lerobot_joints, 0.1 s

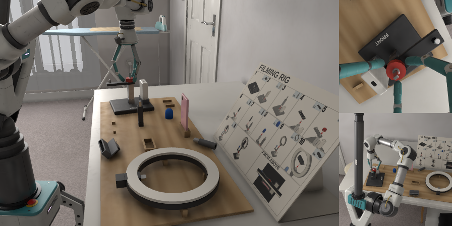R joints 140 2 -107 85 -56 79 122, 499 166 140, 0 1 -100, -67 74 0, 44, tips 0 -29 199, 27 11 199, -21 18 199. Torso joints 142. Base. Camera 707 -1001 476, -3 92 -39, 100 4 0
{"j1.pos": 140.1, "j2.pos": 2.4, "j3.pos": -107.0, "j4.pos": 85.1, "j5.pos": -55.7, "j6.pos": 79.2, "j7.pos": 122.2, "grip.pos": 25, "thumb_x.pos": 0.0, "thumb_y.pos": -28.9, "thumb_z.pos": 198.5, "index_x.pos": 26.8, "index_y.pos": 11.0, "index_z.pos": 199.4, "middle_x.pos": -21.4, "middle_y.pos": 17.5, "middle_z.pos": 198.7, "t1.pos": 142.5, "forward.pos": 0.0, "left.pos": 0.0, "turn_left.pos": 0.0}

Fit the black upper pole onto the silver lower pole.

{"j1.pos": 140.6, "j2.pos": 2.4, "j3.pos": -106.5, "j4.pos": 84.6, "j5.pos": -55.2, "j6.pos": 80.0, "j7.pos": 121.9, "grip.pos": 27, "thumb_x.pos": 0.0, "thumb_y.pos": -29.1, "thumb_z.pos": 199.5, "index_x.pos": 26.8, "index_y.pos": 15.0, "index_z.pos": 199.4, "middle_x.pos": -24.8, "middle_y.pos": 15.8, "middle_z.pos": 199.7, "t1.pos": 142.5, "forward.pos": 0.1, "left.pos": 0.0, "turn_left.pos": 0.0}
